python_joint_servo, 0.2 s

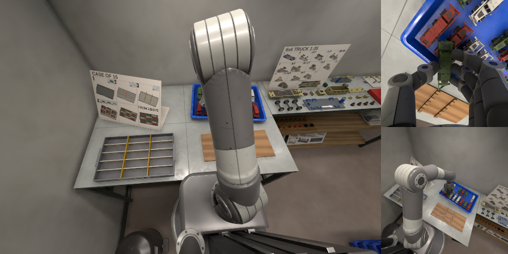R joints -26 28 -32 108 3 54 27, 585 -10 120, 4 -4 -100, 56 -83 6, 21, tips 0 -23 176, 30 21 178, 0 21 178, -30 21 178. Torso joints 694. Base. Head -5 57. Camera 9 151 769, 54 -4 -84, -8 -100 0
arm.servo_j([-0.460, 0.495, -0.561, 1.882, 0.046, 0.949, 0.479])
arm.gripper.move(0.021)
arm.move_thumb(0.000, -0.023, 0.176)
arm.move_index(0.030, 0.021, 0.178)
arm.move_middle(0.000, 0.021, 0.178)
arm.move_ring(-0.030, 0.021, 0.178)
torso.move(0.694)
base.move(0.000, 0.000, 0.000)
head.move(-0.080, 1.001)

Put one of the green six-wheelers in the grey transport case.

arm.servo_j([-0.521, 0.382, -0.510, 2.036, -0.015, 0.858, 0.361])
arm.gripper.move(0.006)
arm.move_thumb(0.000, -0.004, 0.168)
arm.move_index(0.030, 0.010, 0.174)
arm.move_middle(0.000, 0.012, 0.174)
arm.move_ring(-0.030, 0.011, 0.175)
